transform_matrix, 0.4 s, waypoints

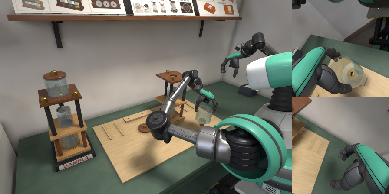R 436 -249 351, 0 0 -100, 98 -17 0, 64, tips 15 7 125, 24 86 125, 7 87 125, -10 40 66, -22 39 59. L 399 -40 181, 0 -1 -100, 57 82 -1, 76, tips 16 -3 125, 24 -94 125, 6 -94 126, -10 -43 56, -22 -42 51. Base. Camera -79 665 660, 74 -48 -46, -54 -84 2
right matrix: 0.173 0.985 -0.002 0.436 0.985 -0.173 -0.003 -0.249 -0.003 -0.001 -1.000 0.351; gripper: 0.064; thumb: 0.015 0.007 0.125; index: 0.024 0.086 0.125; middle: 0.007 0.087 0.125; ring: -0.010 0.040 0.066; little: -0.022 0.039 0.059
left matrix: -0.824 0.567 0.002 0.399 0.567 0.824 -0.012 -0.040 -0.008 -0.009 -1.000 0.181; gripper: 0.076; thumb: 0.016 -0.003 0.125; index: 0.024 -0.094 0.125; middle: 0.006 -0.094 0.126; ring: -0.010 -0.043 0.056; little: -0.022 -0.042 0.051
base: 0.000 0.000 0.000

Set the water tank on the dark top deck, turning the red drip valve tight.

right matrix: 0.173 0.985 -0.002 0.436 0.985 -0.173 -0.003 -0.249 -0.003 -0.002 -1.000 0.351; thumb: 0.015 0.008 0.125; middle: 0.007 0.086 0.125; little: -0.021 0.039 0.058
left matrix: -0.988 0.155 0.007 0.378 0.155 0.988 -0.013 -0.059 -0.009 -0.012 -1.000 0.313; gripper: 0.061; thumb: 0.017 -0.039 0.121; index: 0.022 -0.076 0.126; middle: 0.006 -0.076 0.123
